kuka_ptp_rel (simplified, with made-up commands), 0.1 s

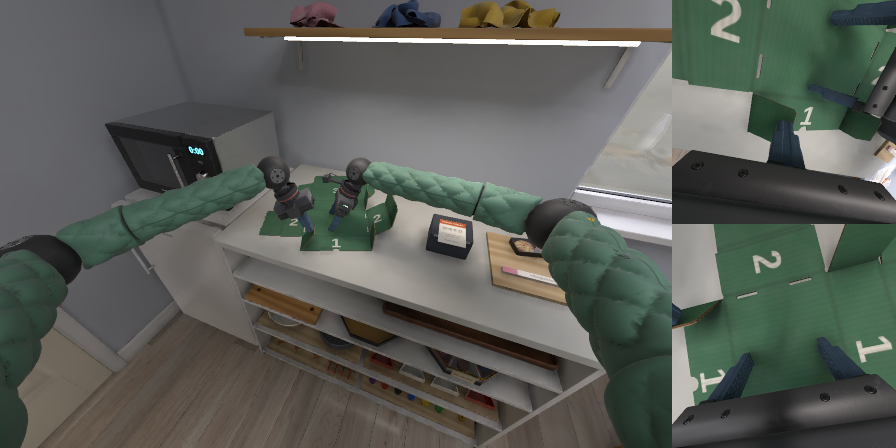R joints 77 29 -85 87 93 -67 -36, 860 14 18, 0 43 -90, 100 0 0, 89. L joints 69 42 -72 106 88 -77 60, 756 84 64, 0 -41 -91, 1 -91 41, 0. Torso joints 650. Base. Head 0 38. Camera 148 1 561, 78 0 -62, 0 -100 0

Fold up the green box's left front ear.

R: GRIP(89.6)
L: PTP_REL {A1 1.33, A2 0.53, A3 -0.43, A4 -0.92, A5 0.08, A6 -2.08, A7 -0.96}
L: GRIP(0.4)
